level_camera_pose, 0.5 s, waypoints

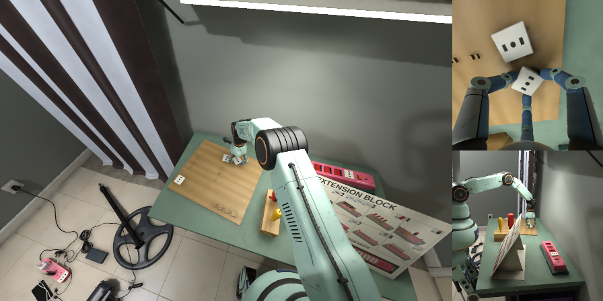R 65 772 522, 0 100 1, 91 0 41, 47, tips 0 -28 146, 29 16 147, -30 15 147. Base. Camera 803, 0 79 61, 100 0 0
R516693381500600501591500541047t500500500i500500500m500500500 B500500500

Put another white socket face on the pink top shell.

R535679377500600501595500532032t500508498i486493495m514494496 B500499500
